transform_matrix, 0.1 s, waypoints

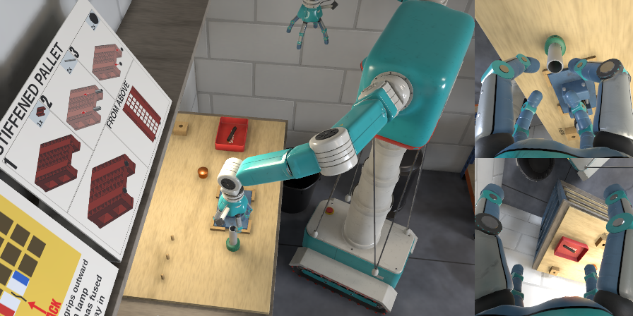R 390 -47 360, 0 0 -100, 0 100 0, 126, tips 0 -73 123, 72 0 123, 0 72 123, -72 0 123. L 299 653 158, 0 1 -100, 65 76 0, 47, tips 0 30 122, 30 0 123, 0 -30 123, -30 0 123. Base. Camera -129 1389 1388, 33 -58 -74, -87 -49 0
right matrix: -1.000 0.000 -0.002 0.390 0.000 1.000 0.000 -0.047 0.002 0.000 -1.000 0.360; gripper: 0.126; thumb: 0.000 -0.073 0.123; index: 0.072 0.000 0.123; middle: 0.000 0.072 0.123; ring: -0.072 0.000 0.123
left matrix: -0.764 0.646 -0.001 0.299 0.646 0.764 0.006 0.653 0.005 0.004 -1.000 0.158; gripper: 0.047; thumb: 0.000 0.030 0.122; index: 0.030 0.000 0.123; middle: 0.000 -0.030 0.123; ring: -0.030 0.000 0.123
base: 0.000 0.000 0.000

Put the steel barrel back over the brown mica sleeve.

right matrix: -1.000 0.000 -0.001 0.391 0.000 1.000 0.000 -0.047 0.001 0.000 -1.000 0.359
left matrix: -0.764 0.645 0.001 0.299 0.645 0.764 0.010 0.655 0.006 0.009 -1.000 0.154; thumb: 0.000 0.031 0.122
base: 0.001 0.000 0.000
